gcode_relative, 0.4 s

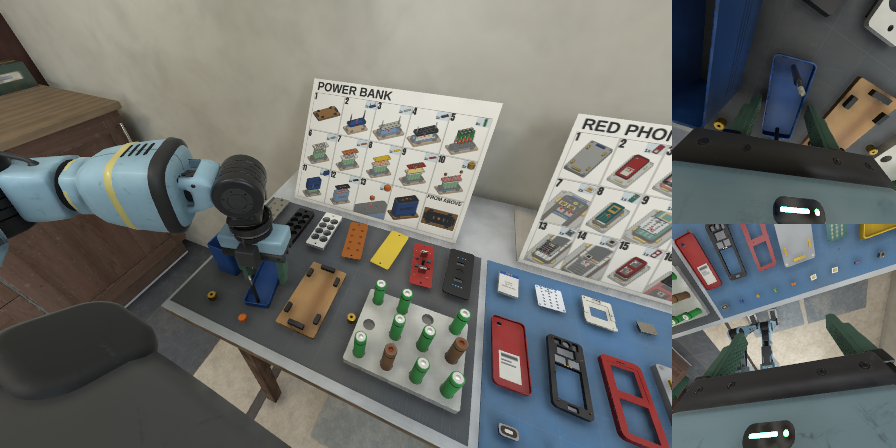R 371 -312 228, 0 0 -100, 0 -100 0, 110. L 425 312 22, -1 0 -100, 31 -95 0, 61. Base. Head 28 43. Camera 205 39 458, 64 34 -68, 47 -88 0

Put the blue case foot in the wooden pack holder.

T2 G91 G1 X0.0 Y0.1 Z-2.7 A0.0 B0.0 C0.0 S39.5
